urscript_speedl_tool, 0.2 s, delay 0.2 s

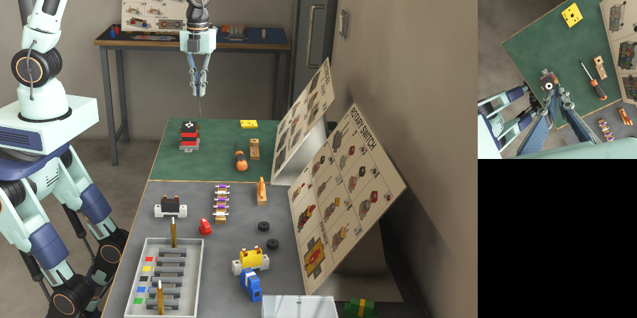R -112 488 1445, 1 100 1, 97 0 -24, 7. Base. Camera 681, 1 45 89, 100 -2 0

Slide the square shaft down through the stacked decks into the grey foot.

speedl(in_tool([0.002, -0.029, 0.063, -0.01, -0.01, -0.20]), a=5)
rq_move(255)
set_base([0.000, 0.000, 0.00])
